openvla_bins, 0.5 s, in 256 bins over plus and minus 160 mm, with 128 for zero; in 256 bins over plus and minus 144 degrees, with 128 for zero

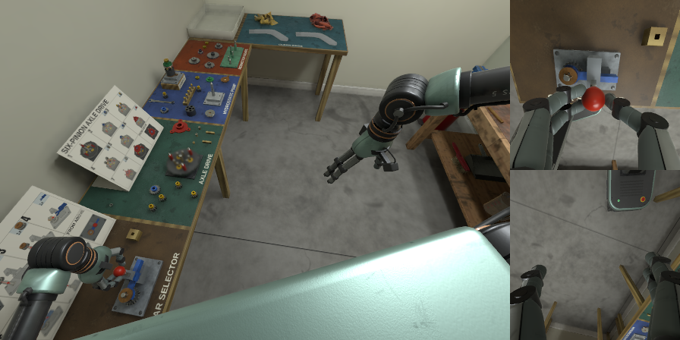R 275 1 585, 0 56 83, -97 21 -14, 126, tips 0 -75 146, 12 74 147, -12 74 147. L -420 308 649, 0 55 83, 16 -82 55, 22, tips 0 20 145, 12 -19 146, -12 -20 146. Base. Camera 884, 0 -56 -83

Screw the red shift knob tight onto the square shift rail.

128 128 128 128 128 128 255 128 128 128 128 128 128 128 128 128 127 134 136 128 133 136 15 128 128 128 128 128 128 128 128 128 128 128 128
